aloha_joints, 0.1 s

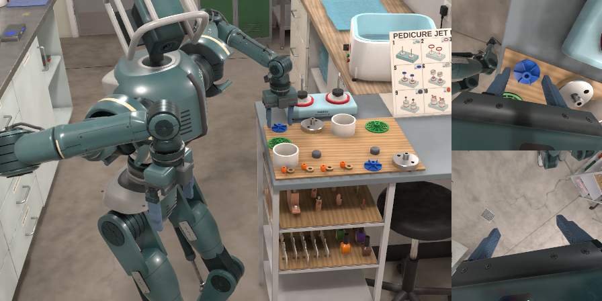R joints 14 111 10 120 -60 99 -148, 300 -376 291, 0 0 -100, 0 100 0, 110. L joints 84 123 -106 132 78 -73 -41, 181 463 32, 0 -1 -100, 79 62 -1, 62. Torso joints 429. Base. Camera 873 -1181 1040, -41 74 -53, 89 46 -4
[1.471, 2.144, -1.852, 2.311, 1.366, -1.268, -0.715, 0.56, 0.248, 1.939, 0.168, 2.101, -1.041, 1.736, -2.582, 1.00, 0.429, 0.000, 0.000, 0.000]

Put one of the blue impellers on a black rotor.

[1.463, 2.136, -1.879, 2.304, 1.344, -1.238, -0.709, 0.56, 0.248, 1.939, 0.168, 2.101, -1.042, 1.736, -2.582, 1.00, 0.430, 0.000, 0.000, 0.000]
